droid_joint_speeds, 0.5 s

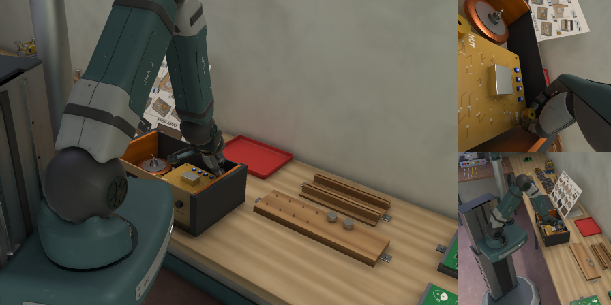R joints -76 35 127 -26 -30, 183 494 90, 34 11 -93, -18 98 5, 11, tips 15 29 124, 15 66 125, 6 44 64. Torso joints 649. Base. Camera 334 -535 722, -11 87 -48, 99 16 5

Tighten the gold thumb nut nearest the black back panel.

[0.00, -0.07, 0.01, 0.06, 0.00, 0.85, 0.000, -0.005, 0.000, 0.000, 0.002, 0.002, 0.000, -0.002, 0.013, 0.000, 0.000, 0.000, 0.000]
